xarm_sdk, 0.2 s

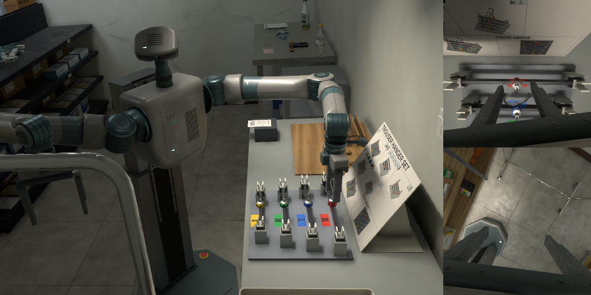R 220 -567 283, 0 0 -100, -54 -84 0, 128. L 664 169 126, 0 0 -100, 73 -69 0, 60. Base. Camera 1255 -946 974, -62 63 -47, 74 67 -8
right.set_servo_cartesian([220.5, -566.7, 283.1, 179.8, 0.0, -32.5])
right.set_gripper_position(850)
left.set_servo_cartesian([664.5, 169.0, 126.4, -179.9, 0.1, 46.6])
left.set_gripper_position(400)
base.move(0.0, 0.0, 0.0)

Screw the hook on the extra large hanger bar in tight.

right.set_servo_cartesian([220.5, -566.7, 283.3, 179.8, 0.0, -32.5])
left.set_servo_cartesian([664.7, 169.1, 126.5, -179.8, 0.0, 80.6])
base.move(0.0, -0.2, 0.0)
